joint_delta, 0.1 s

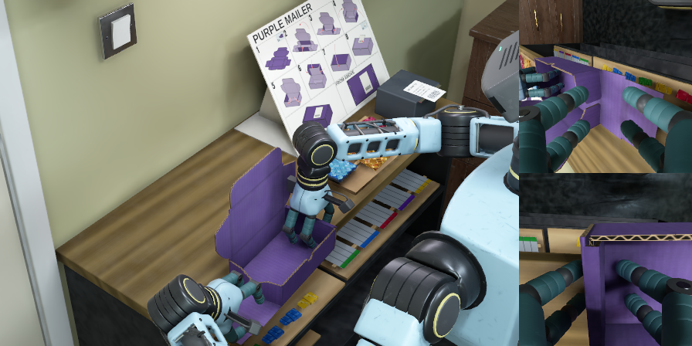R joints 63 19 -71 90 64 -98 -34, 468 -33 817, 1 0 -100, -15 99 0, 25, tips 18 -24 131, 19 17 130, -19 26 131, -19 -25 132. L joints -11 52 14 119 99 -85 -61, 381 240 879, 11 -73 -67, -10 66 -74, 30, tips 19 23 131, 19 -23 131, -19 -23 131, -19 23 131. Torso joints 631. Base. Camera -275 907 1879, 54 -58 -61, -73 -69 1

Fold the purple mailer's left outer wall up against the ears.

R500496493489496497499507t500501500i500506501m500493500r500500500 L446470538459510494423499t500500500i500500500m500500500r500500500 B500500500
